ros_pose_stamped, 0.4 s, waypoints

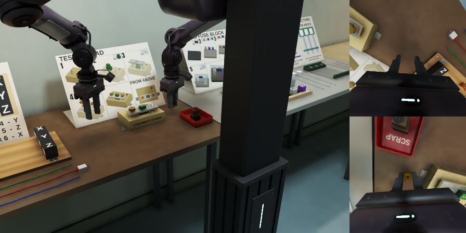R 482 -144 47, 1 0 -100, -35 94 -1, 24. L 444 217 117, 0 -1 -100, -55 84 -1, 38. Base. Camera -576 530 602, 75 -49 -44, -55 -84 -1
right_pose: {position: {x: 0.4821, y: -0.1443, z: 0.0467}, orientation: {x: -0.176, y: 0.984, z: -0.002, w: 0.002}}
right_gripper: {position: 0.0242}
left_pose: {position: {x: 0.4436, y: 0.2173, z: 0.1168}, orientation: {x: 0.286, y: -0.958, z: 0.003, w: 0.002}}
left_gripper: {position: 0.0382}
base: {forward: 0.0000, left: 0.0000, turn_left: 0.000}

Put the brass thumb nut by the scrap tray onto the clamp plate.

right_pose: {position: {x: 0.4813, y: -0.1263, z: 0.1067}, orientation: {x: -0.485, y: 0.875, z: -0.001, w: -0.001}}
right_gripper: {position: 0.0147}
left_pose: {position: {x: 0.4434, y: 0.2173, z: 0.1169}, orientation: {x: 0.286, y: -0.958, z: 0.004, w: 0.002}}
base: {forward: -0.0004, left: 0.0001, turn_left: 0.000}
